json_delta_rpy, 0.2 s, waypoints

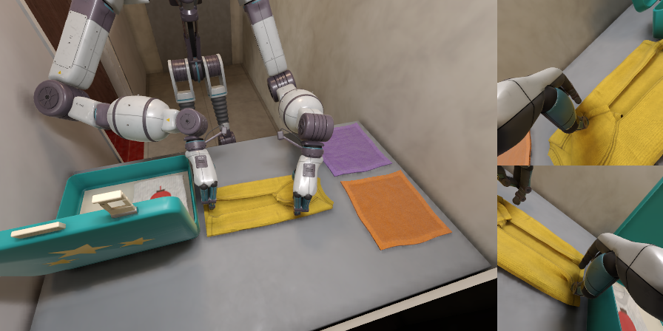R 664 -95 40, 21 -7 -98, 97 -6 21, 22, tips 22 29 153, 23 88 154, 9 54 92. L 770 171 45, 8 -3 -100, -91 41 -8, 22, tips 21 -29 153, 22 -88 155, 9 -55 93. Base. Camera 1086 -107 690, -61 21 -76, 31 95 2

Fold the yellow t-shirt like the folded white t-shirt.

{"right": {"position": {"x": 13.7, "y": -1.6, "z": -0.3}, "rotation": {"roll": -0.5, "pitch": -1.3, "yaw": 0.1}, "thumb": {"thumb_x": -0.1, "thumb_y": -0.2, "thumb_z": -0.4}, "index": {"index_x": 0.0, "index_y": -0.2, "index_z": 0.0}, "middle": {"middle_x": 0.0, "middle_y": -0.6, "middle_z": -0.3}}, "left": {"position": {"x": 15.0, "y": -6.1, "z": 0.1}, "rotation": {"roll": -0.3, "pitch": -0.6, "yaw": -0.2}, "grip": 0.19, "thumb": {"thumb_x": -0.1, "thumb_y": 0.4, "thumb_z": 0.2}, "index": {"index_x": -0.2, "index_y": 0.0, "index_z": 0.0}, "middle": {"middle_x": 0.0, "middle_y": -0.2, "middle_z": 0.1}}}
